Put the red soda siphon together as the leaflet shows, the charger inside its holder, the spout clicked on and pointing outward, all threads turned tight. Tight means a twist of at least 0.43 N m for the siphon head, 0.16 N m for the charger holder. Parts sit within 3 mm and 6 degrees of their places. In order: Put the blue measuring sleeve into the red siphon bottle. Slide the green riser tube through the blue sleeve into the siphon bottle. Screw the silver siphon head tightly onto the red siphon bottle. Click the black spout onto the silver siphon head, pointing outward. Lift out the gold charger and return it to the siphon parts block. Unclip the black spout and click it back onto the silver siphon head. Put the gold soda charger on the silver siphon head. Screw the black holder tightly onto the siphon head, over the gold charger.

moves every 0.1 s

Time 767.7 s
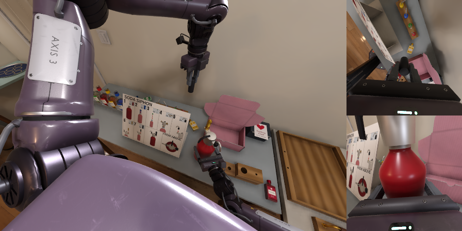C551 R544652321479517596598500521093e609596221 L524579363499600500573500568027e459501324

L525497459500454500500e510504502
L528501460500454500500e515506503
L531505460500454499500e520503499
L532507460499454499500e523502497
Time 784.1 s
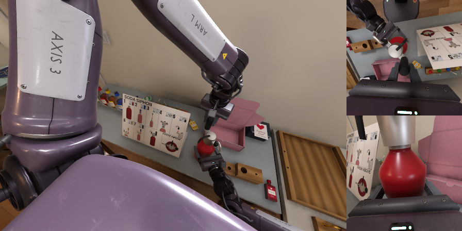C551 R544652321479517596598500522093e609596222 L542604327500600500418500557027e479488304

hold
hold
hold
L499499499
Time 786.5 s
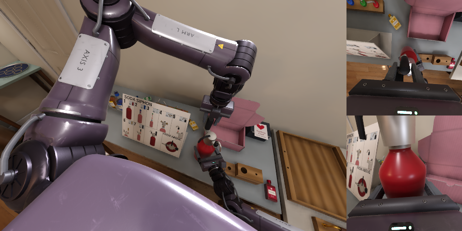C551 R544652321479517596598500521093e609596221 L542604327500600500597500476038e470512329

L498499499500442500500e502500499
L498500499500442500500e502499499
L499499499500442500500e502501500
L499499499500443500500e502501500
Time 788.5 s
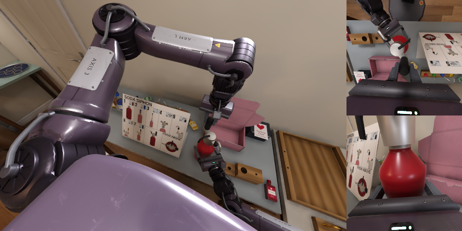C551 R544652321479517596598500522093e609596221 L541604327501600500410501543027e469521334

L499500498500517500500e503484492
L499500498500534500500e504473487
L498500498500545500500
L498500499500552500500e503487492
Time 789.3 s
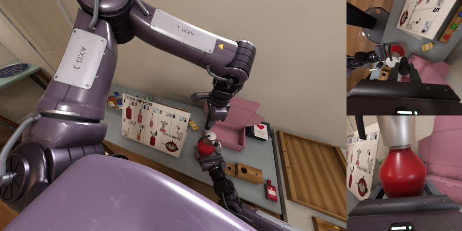C551 R544652321479517596598500522093e609596221 L541604327500600500513500599027e470509327

L498500498500555501500
L499500498500555501500e506489491
L498500499500555501500
L498500498500556501500e506488489
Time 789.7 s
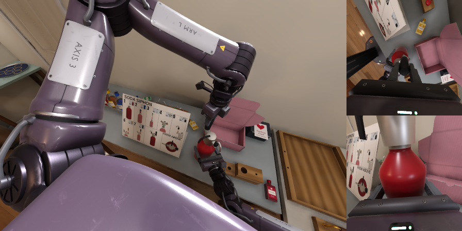C551 R544652321479517596598500522093e609596221 L542604327500600500582500557027e471504324

L498500498500555500500
L498500498500555501500e507488488
L498500498500555501500
L498500499500555501500e505494494
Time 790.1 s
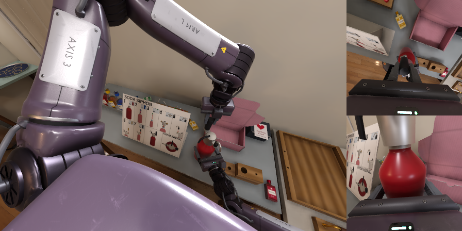C551 R544652321479517596598500522093e609596221 L542604327500600500597500477027e473498319

L498500499500555501500
L498500499500555500500e502501500
L498500498500555500500e501503502
L498500499500555501500e502503502
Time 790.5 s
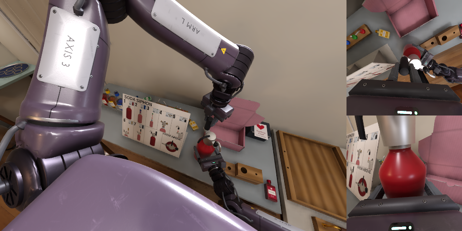C551 R544652321479517596598499522093e609596222 L542604327500600501549500413027e473498318

L498500499500555501500e502501500
L498500499500555500500e502501500
L498500498500555500500e501501501
L498500499500555500500e502502502
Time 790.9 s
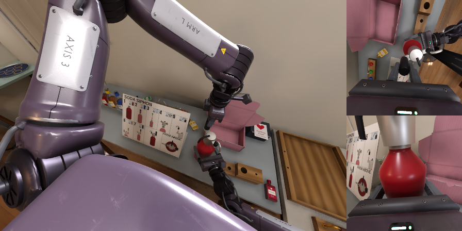C551 R544652321479517596598499522093e609596222 L542604327500600501468501405027e473498318

L498500499500555500500e501503502
L498500499500555500500e501503502
L498500499500555500500e502501500
L498500499500555500500
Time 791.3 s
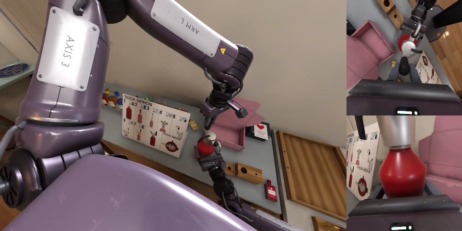C551 R544652321479518596598500522093e609596222 L542604327501600500408501460027e473498318

L498500499500555500500
L499500498500553500500
L499500499500543500500
L499500499500532500500e508492488
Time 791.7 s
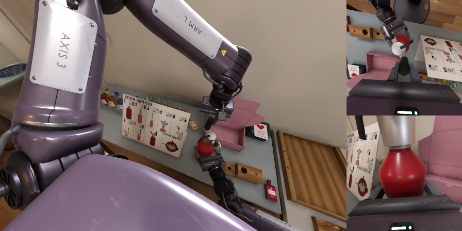C551 R544652321479517596598500522093e609596222 L542604327501600500406501534027e475494313

L498500499500522500500e511489481
L498500498500514500500e513488477
hold
hold
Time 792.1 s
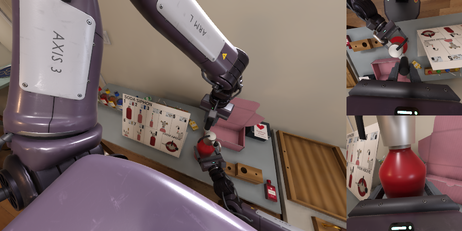C551 R544652321479517596598500522093e609596222 L542604327501600500417500555027e478489305

L498500500499500500500
hold
hold
L499500498500500500512
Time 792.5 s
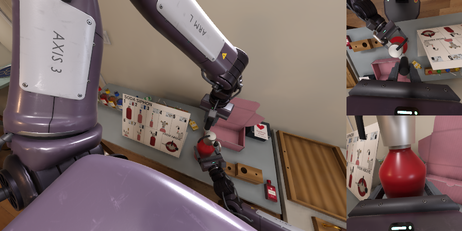C551 R544652321479517596598500522093e609596221 L542604327501600500417501556027e478489305

hold
L498500499
hold
hold
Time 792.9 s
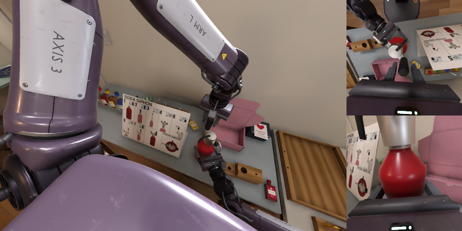C551 R544652321479517596598500521093e609596222 L541604327500600500417500556039e478489305

hold
L500499499500497500500
L500499499500483500500
L499499500500468500500
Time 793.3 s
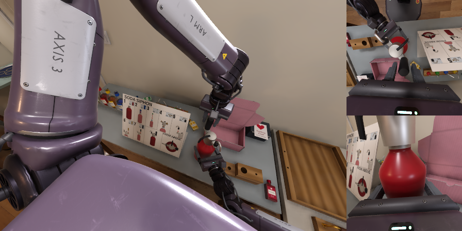C551 R544652321479517596598500521093e609596222 L542604327500600500411500546039e478490306

L499499500500455500500
L499499499500446500500e489521529
L498500499500443500500
L498500500500442500500
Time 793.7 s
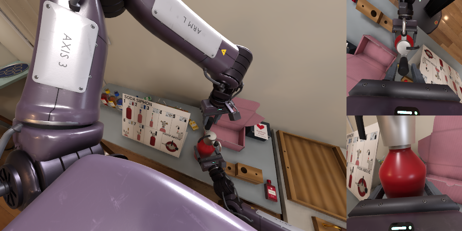C551 R544652321479517596598500521093e609596221 L542604327500600500404500472039e474496316

L499499499500442500500
L499499499500442500500
L498500499500442500500
L499500499500443500500
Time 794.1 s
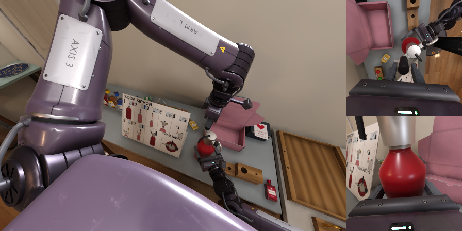C551 R544652321479517596598500521093e609596221 L541604327500600500461500408039e471502322

L499499499500443500500
L499499499500442500500
L499500499500442500500e501512508
L498500499500442500500e502507505
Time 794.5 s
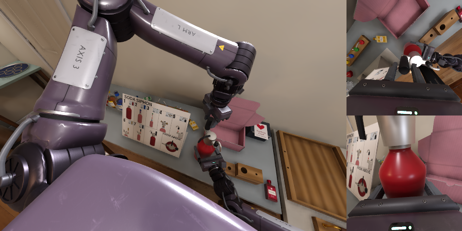C551 R544652321479517596598500521093e609596221 L542604326500600500535500406039e470508327

L498499499500442500500
L499499499500442500500
L499500499500442500500e502511505
L499500500500442500500e503502500
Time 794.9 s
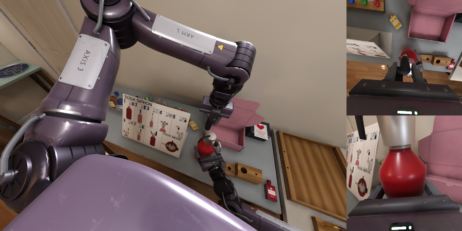C551 R544652321479517596598500521093e609596221 L541604326500600500598500478039e470513330

L499499499500443500500
L499499499500442500500e502503501
L498500499500442501500e503498498
L498499499500442500500e502499499
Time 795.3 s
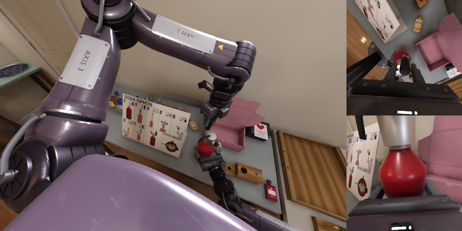C551 R544652321479517596598500521093e609596221 L542604327500600500585500552039e470513329

L499499499500443500500e501499499
L499499499500442500500e502501500
L499499499500442500500e501500500
L498500499500442500500e500502501
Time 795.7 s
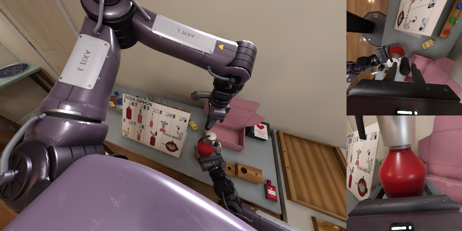C551 R544652321479517596598500521093e609596221 L542604326500600500504500600039e470512329

L498500499500442500500e500506503
L499500499500445500500e501502501
L499499500500459500500
L499499499500474500500
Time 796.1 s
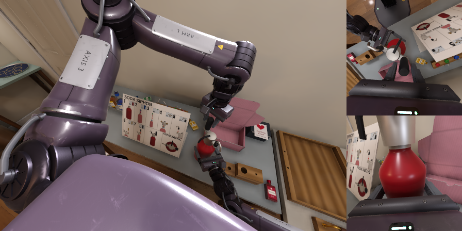C551 R544652321479517596598500521093e609596221 L541604327500600500433500574039e470513330

L499499499500481499500e500503501
L499499499500482499500
L498499499500482500500
L500500499500483500462e502527512
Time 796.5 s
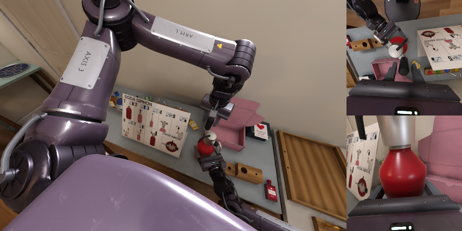C551 R544652321479517596598500521093e609596221 L542604326501600500416501555039e469514331

L499500499500487500500e501538516
hold
L498499500
hold
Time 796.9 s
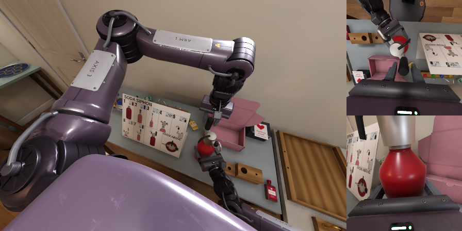C551 R544652321479517596598500521093e609596221 L541604326500600500409500541038e469524335

hold
hold
hold
L499500499500517500500e502486495
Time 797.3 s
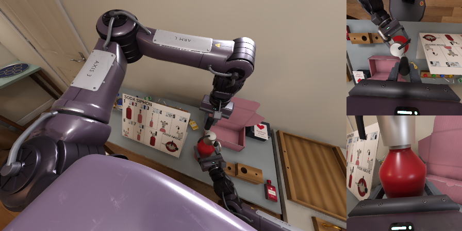C551 R544652321479517596598500522093e609596221 L542604327500600500409500542027e469524335

L499500499500534500500e503469487
L498500498500547500500e503468485
L498500499500554500500
L498500499500557500500e503486491
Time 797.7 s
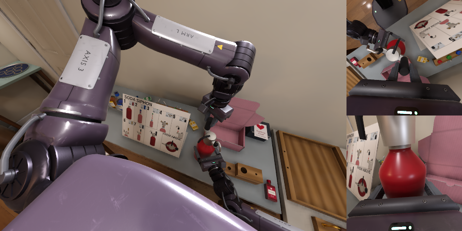C551 R544652321479517596598500521093e609596222 L542604327500600500454500589027e470513330

L498500499500558500500
L498500498500559500500
L499500498500559500500
L499500498500559500500
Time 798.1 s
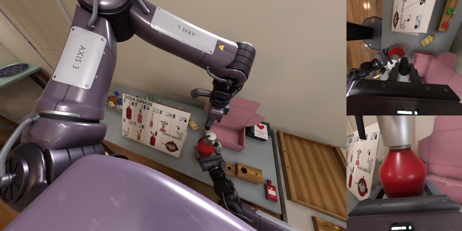C551 R544652321479517596598500522093e609596221 L542604327500600500539500592027e471507326

L499500498500558500500
L498500498500558500500e506489490
L498500498499559500500
L498500498499559501500
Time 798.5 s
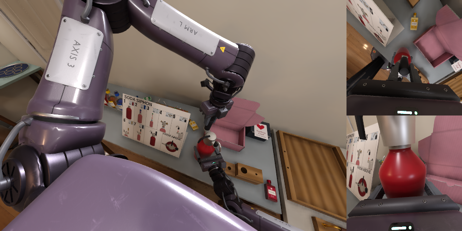C551 R544652321479517596598500522093e609596221 L542604327500600500596500528027e472502322

L498500498500558501500e508487487
L498500498500558501500e506492491
L498500498500559501500
L498500499500559501500e503500499
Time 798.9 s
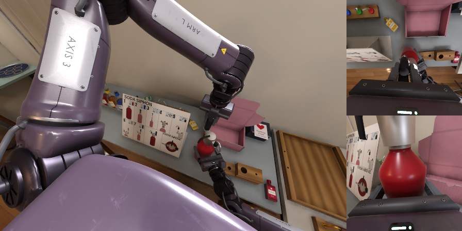C551 R544652321478517596598499522093e609596222 L542604327500600501582500443027e473498318

L498500499500558500500
L498500499500558501500e502502502
L498500498500559501500e502503503
L498500499500559500500e501502501
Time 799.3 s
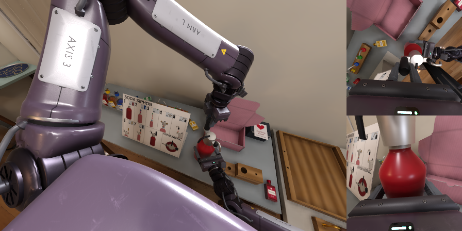C551 R544652321478517596598499522093e609596222 L542604327500600501519501402027e473498318

L498500499500558500500e501503502
L498500499500558501500e502501500
L498500499500558501500e502501500
L498500499500558500500e501502502
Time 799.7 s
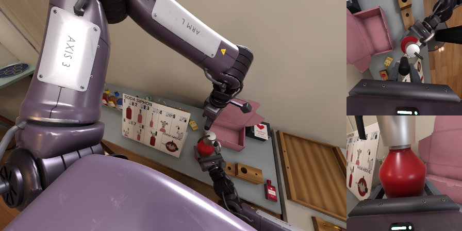C551 R544652321479517596598500522093e609596222 L542604327501600500428501431027e473498318

L498500499500559500500e503499499
L498500499500559500500
L498500499500557500500
L498500499500546500500
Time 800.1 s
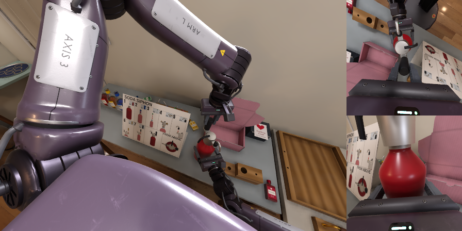C551 R544652321479517596598500521093e609596222 L542605327501600500401501510027e474496315

L499500499500533500500
L499500499500523500500
L499500499500516500500
L498500499500508500500e504498494
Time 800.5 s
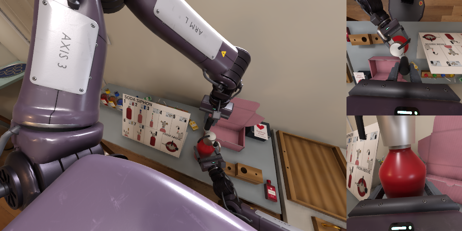C551 R544652321479517596598500521093e609596222 L542605327500600499411501546027e476494313

hold
hold
hold
L499500498500508500500e511490483
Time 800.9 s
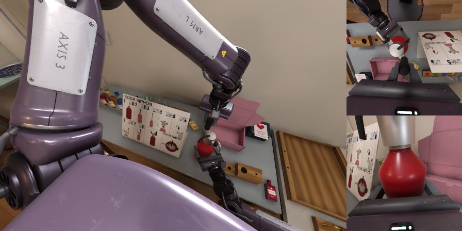C551 R544652321479517596598500521093e609596222 L542604327500600499412501547027e476492311

L499500497501515500500e519483468
L499500497501511500500
Le506498492
hold
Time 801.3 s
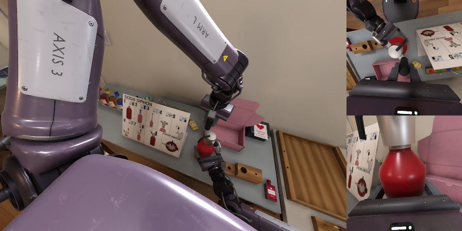C551 R544652321480517596598500521093e608597222 L542604327500600500419500558027e480488303

hold
R499499500500499500517 L499500499500501500512
hold
hold
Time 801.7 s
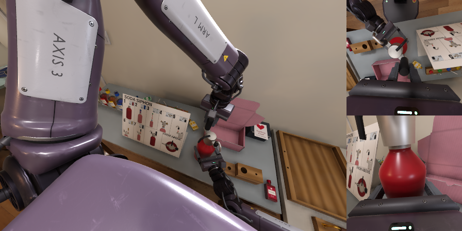C551 R544652321480517596598500521093e609596222 L542604326500600500419500558027e481488302

hold
hold
hold
R499499497 L499497499
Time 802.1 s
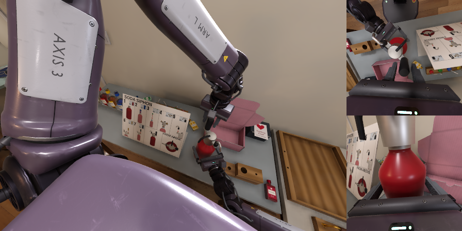C551 R544652321479517596598500521110e609596222 L542605326500600500419500559039e481488302

R501498486 L498487500
R504497474 L498476500500500500532
R505496465 L496469498500501500500e489488487
R507495460 L493467495e486487484
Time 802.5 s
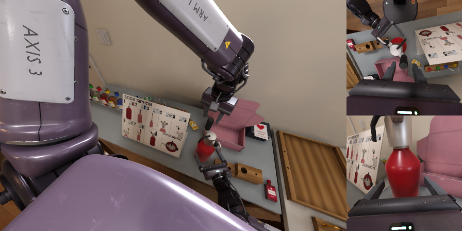C551 R546650309479518596598500521110e612594215 L541594326500600500420500560053e477484298

R508495459 L485467490e478486483
R507496460 L478469485e472486483
R506496464 L476473485e472488484
R505496469 L479479487e476491487
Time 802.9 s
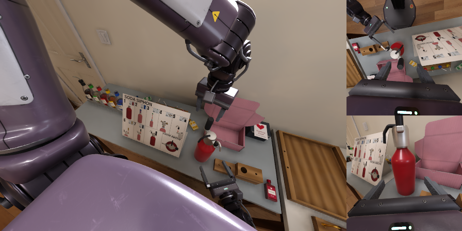C551 R550649293479518596598500521110e615589205 L533581321500600500420500560071e465478291

R504497478 L485486490e484495491
R502498487 L490492494e490497494
R500499495 L495496497
hold
